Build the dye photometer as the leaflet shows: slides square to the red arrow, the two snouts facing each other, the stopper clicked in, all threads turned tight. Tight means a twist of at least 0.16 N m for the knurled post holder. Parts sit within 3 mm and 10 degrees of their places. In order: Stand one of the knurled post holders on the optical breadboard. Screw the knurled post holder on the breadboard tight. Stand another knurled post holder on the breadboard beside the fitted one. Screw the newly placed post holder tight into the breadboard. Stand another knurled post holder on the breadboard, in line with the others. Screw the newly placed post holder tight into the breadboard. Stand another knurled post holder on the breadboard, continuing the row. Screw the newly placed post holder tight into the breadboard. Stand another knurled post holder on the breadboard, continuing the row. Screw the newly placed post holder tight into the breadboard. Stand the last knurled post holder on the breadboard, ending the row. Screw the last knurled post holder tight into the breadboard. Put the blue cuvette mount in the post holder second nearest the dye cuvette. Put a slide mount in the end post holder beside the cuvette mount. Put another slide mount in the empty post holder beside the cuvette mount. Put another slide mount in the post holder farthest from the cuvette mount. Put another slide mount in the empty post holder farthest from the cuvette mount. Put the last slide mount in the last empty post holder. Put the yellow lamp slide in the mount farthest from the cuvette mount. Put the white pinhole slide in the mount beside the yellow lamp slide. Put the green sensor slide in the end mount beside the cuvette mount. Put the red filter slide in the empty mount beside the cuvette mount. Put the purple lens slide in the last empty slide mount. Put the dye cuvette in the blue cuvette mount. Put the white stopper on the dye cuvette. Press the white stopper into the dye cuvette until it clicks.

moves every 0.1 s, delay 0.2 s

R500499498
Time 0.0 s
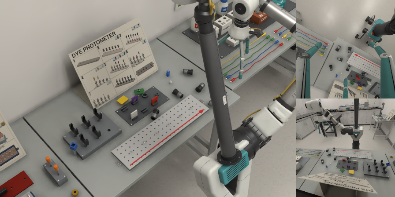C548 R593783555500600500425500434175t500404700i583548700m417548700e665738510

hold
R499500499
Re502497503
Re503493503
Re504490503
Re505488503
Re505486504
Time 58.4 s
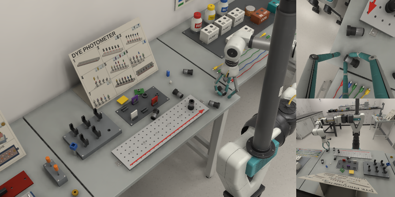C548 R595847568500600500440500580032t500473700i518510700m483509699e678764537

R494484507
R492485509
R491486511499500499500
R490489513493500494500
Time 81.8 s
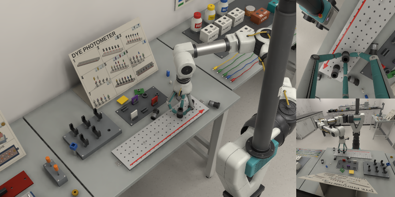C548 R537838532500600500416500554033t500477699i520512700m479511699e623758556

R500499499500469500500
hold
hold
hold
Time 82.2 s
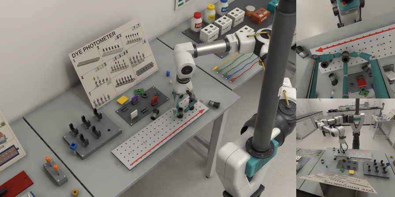C548 R537838532499600500400499502033t500477699i520512700m479511699e623759556

hold
Rt500502501i497498500m502500501
R500499498500501500500t500504501i495497500m504498501
Rt500505500m504498500
R500499498500502500500t500506500i495497500m505497500
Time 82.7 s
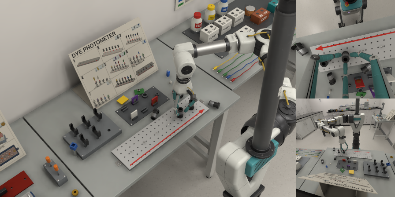C548 R537838532500600500400500500031t500478700i518511700m480511700e623759556

R500498499500503500500t500506500i495497500m505497500
R500498499500508500500t500501500i499499500m505497500
R500499499500526500500t500504498i495497498m505497498e502498500
R500499499500547499500t500510496i488493495m511493495
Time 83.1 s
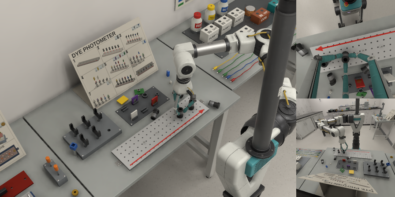C548 R538838532500600500400500502021t500483700i515509700m485509700e623759556

R500499499500564499500t500512496i485492494m512492495
R500498499501573499500m511491495e501498500
R500498498501576500500t500510497i486493495
R500498498501577500500m510490496
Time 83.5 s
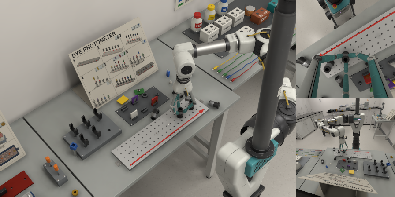C548 R537838532500600500413500549019t500484699i514508700m487510700e623758556

R500498498501577500500e502498500
R500498499500577500500
R500498498500577500500
R500498498500577500500e503499500
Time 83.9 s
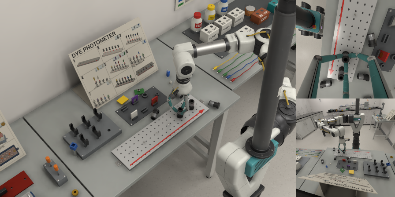C548 R537838532500600500477500597019t500484699i514508700m487509700e622758556

R500498498500577500500i486493495m509489495
R500498498501577500500i485493494m510489495
R500498498501577500500t500512496i483492493m512488494e502499500
R500498498501577499500t500513496i482491493m514487494
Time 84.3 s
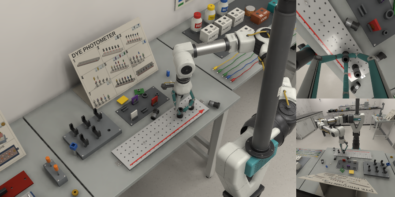C548 R537838532500600500557500582019t500484699i514508700m487509700e623757556

R500498498500577500500t500514495i481490492m515486493e500497499
R500498498500577500500
R500498498500577500500
R500498498500577500500
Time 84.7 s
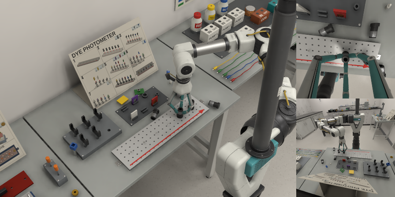C548 R538838532500600500599500513019t500485699i513508699m487509699e622756556

R499498498500577500500e502499500
R499498498500577500500
R499498498500577499500
R499498498500577499500e501496500
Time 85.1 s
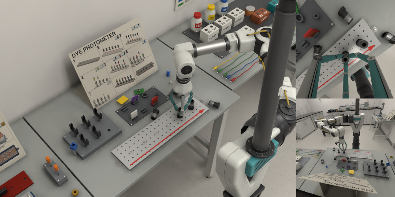C548 R538838532500600500576500435019t500484699i513508699m487509699e623756556

R499498498500577499500
R499497498501577500500
R499498498501577500500
R500498499501577500500e501498499
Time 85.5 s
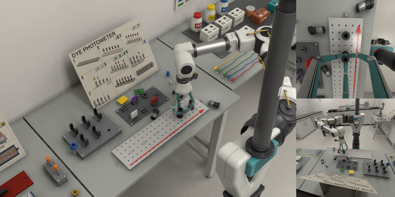C548 R538839532500600499503499400019t500484699i513508699m487508699e622755556

R500498499500577500500
R500497499500573500500
R500498499500554500500t500510497i487493495m509489495
hold
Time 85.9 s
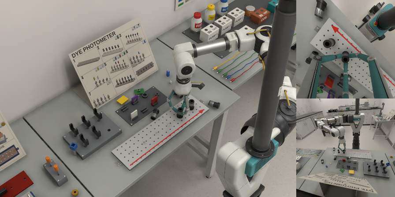C548 R538839532500600500428500431019t500484699i513508699m486508699e622754556

hold
hold
hold
hold
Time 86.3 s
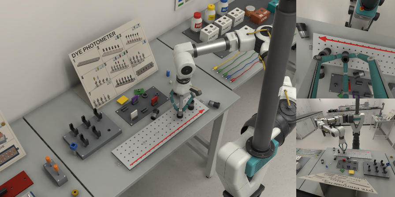C548 R537839532500600500408500461019t500484699i513508699m486508699e622755556

Rt500508498i491494497m507492497
R500497499500498500500t500503499i497498499m502497499
R500497499500496500500t500499500i501500500m499500500
R500498499500490500500t500499500i501501500m499501500
R500498499500471500500t500498500i501501500m498501500e501499500
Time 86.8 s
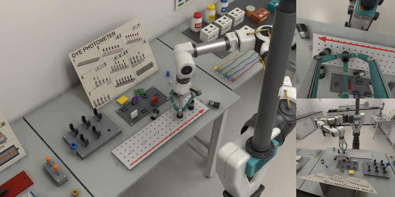C548 R538838532500600500408500460022t500483699i515509700m485509700e622755556

R500499498500451500500t500498500i501501500m498501500
R500499498500435500500t500495500i505502500m496502500
R500499498500428500500
R500499499500425500500e501502500
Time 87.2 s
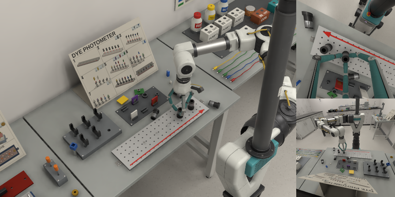C548 R538838532500600500433500426028t500480700i517510700m482510700e622755556

R500499499500424500500m499501500
R500499499500424500500
R500499498500424500500
R500499498500424501500e502503500
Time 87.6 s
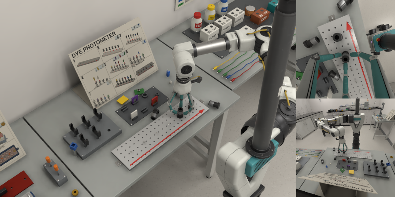C548 R538838532500600500508500400034t500477700i520512700m480512700e622755556

R500499499500424501500
R500498499500424501500
R500498499500428500500
R500499499500447500500
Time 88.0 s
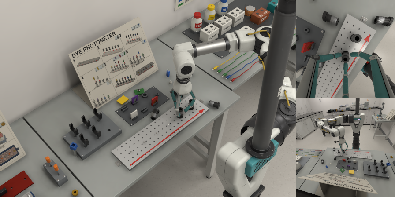C548 R538838532500600500579500438034t500477700i520512700m480512700e623756556

R499499499500469500500
Re502499500
hold
R500499498
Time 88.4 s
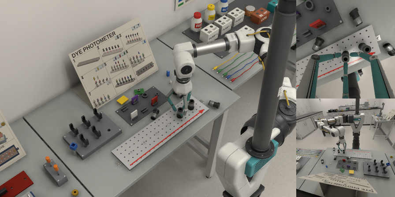C548 R537838532500600500598500480034t500477700i520512700m480512700e622757556

hold
Rt500503500i497498500m503498500
Rt500505500i495497500m505497500
R500498499500501500500t500505500i495497500
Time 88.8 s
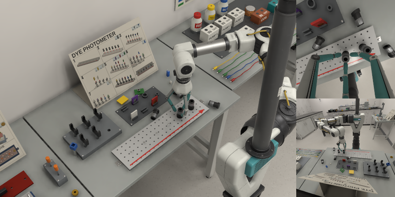C548 R538838532500600500598500481033t500478700i520511700m480511700e622756556

Rt500505500i495497500m505497500
R500499499500502500500t500505500i499499500m505497500
R500499498500503500500t500500499m505497500
R500499498501507500500t500509497i487493495m511494496
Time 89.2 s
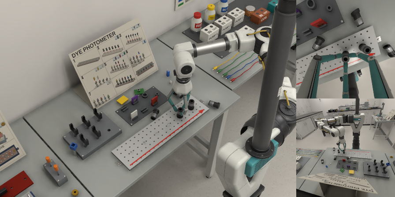C548 R537838532500600500598500480022t500483700i516509700m486508700e622756556

R500499499501522500500t500516494i477487490m519489491
R500499499501540500500t500519494i475486490m521487490
R500498499500554500500t500517494i476488490e503500500
R500498499500561500500
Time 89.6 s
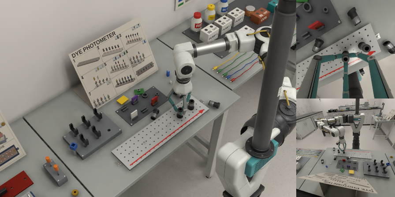C548 R537838532500600500592500461019t500484699i515507699m487508700e622756556

R500498499500564500500
R500498498500565500500i476490490m521486490e500497499
R500498498500565500500
R500498498500565499500
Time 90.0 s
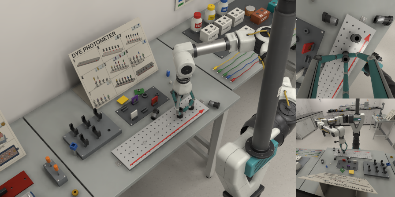C548 R537838532500600500548500412019t500485699i515507699m487508700e623756556

R500498498500564499500
R500498499500561499500t500518494i472491490m520483490
R501498498500545500500t500520492i469490487m520479488
R501498498500527500500t500523491i465490485m521475486
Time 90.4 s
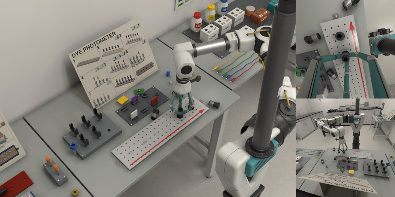C548 R537838532500600500481500402019t500485699i516505699m491512699e622755556

Rt500524491i463491485m521472486
Rt500523491i462492484m520471486
Ri462493484m519470486
hold
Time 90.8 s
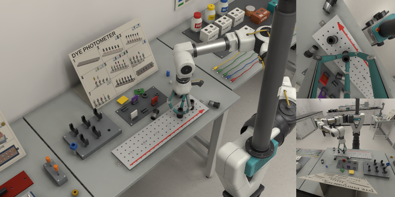C548 R537838532500600500459500409018t500485698i516504699m492512699e622756556

R501498498500502500500t501523491i461494484m518468485
R501498498500509500500e500497499
R501498498500516500500t501523491i461495484m518466485
R501498498500516500500
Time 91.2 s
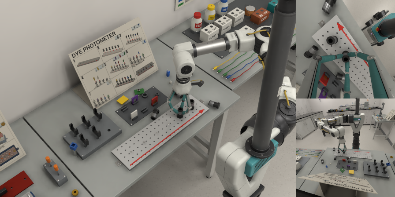C548 R537838532500600500457499410018t500485698i516505699m492512699e622755556

Rt501523491i461495484m517465485
R501498498
hold
Rt501524491i462495485m517464485
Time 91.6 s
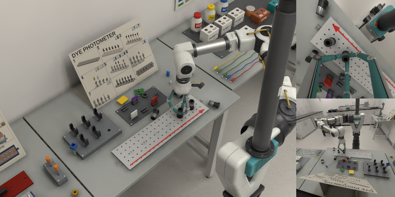C548 R537838532500600500446499416018t500484698i515506699m491511699e622755556

hold
Rt501518494i474491490m517477489
Rt500506498i490499497m505491497
Rt500499500i500501500m499500500
Rt500499500i501501500m498500500
Rt500499500i501501500m498500500
R500498499t500498500i502501500m498500500
Rt500495500i505504500m493501500
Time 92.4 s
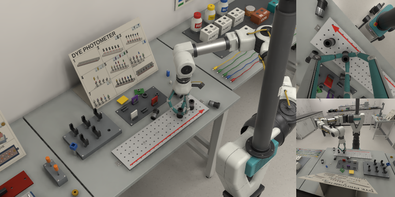C548 R538838532500600499445499417023t500481699i516507699m489514699e623754556

Rt500490500i507506500m487502500
Rt500493500m489501500
Rt500497500i503503500m494500500
hold
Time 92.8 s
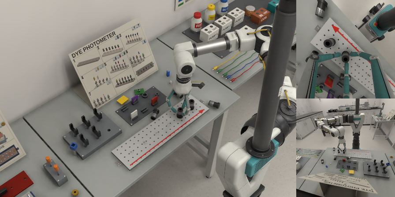C548 R538838532500600499445499417041t500472699i523512700m478515699e623754556

hold
R500496498m500499500
R500483499501499500500
R501470504501496500500
R502471521500484500500
R505481541500470500500
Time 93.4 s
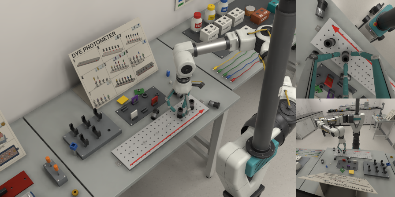C548 R538836532500600500445500416042t500472699i524513700m476514699e623753556

R507494557500458500500
R508502564500453500500
R509505566500451500500
R509505566500450500500e508506500
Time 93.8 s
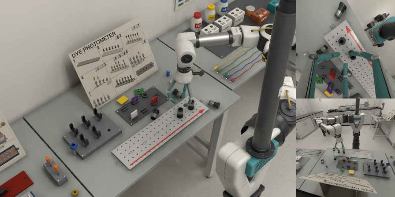C548 R539830545500600499474499404042t500472699i524513700m476514699e628754556

R509505566501450500500e505505500
R509505567501450500500e502504500
R508505567501450501500
R508506567501450501500
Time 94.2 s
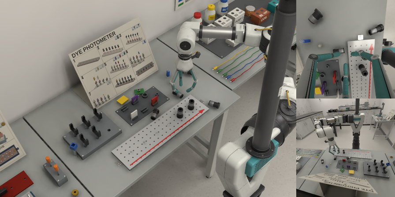C548 R541832566500600499527499404042t500472699i524513700m476514699e630755556

R508506566501450501500
R508505566501450501500
R508505566501450501500
R508505562501452501500
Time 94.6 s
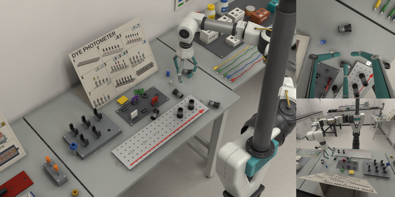C548 R544834588500600499572499431042t500472699i524513700m476514699e626758556

R506503545502464500500
R504501525502479500500
hold
hold
